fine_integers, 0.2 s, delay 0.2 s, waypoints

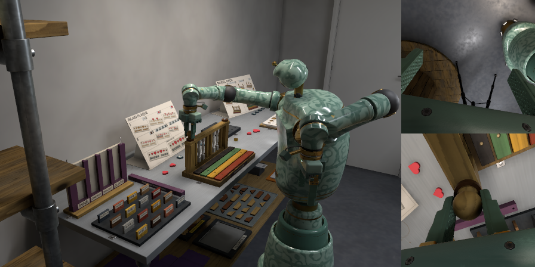R 580 -63 224, 1 0 -100, -76 65 -1, 32. L 176 564 275, 0 1 -100, 0 -100 -1, 110. Base. Camera 484 1562 839, 2 -94 -35, -100 -3 0
57973,-6330,22438,-13007,28472,-81,3174,17556,56372,27466,-31347,-19,-7,11000,0,0,0

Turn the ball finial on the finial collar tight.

57909,-6410,22482,-12903,28526,-51,4274,17588,56388,27445,-31402,-45,26,11000,15,53,1
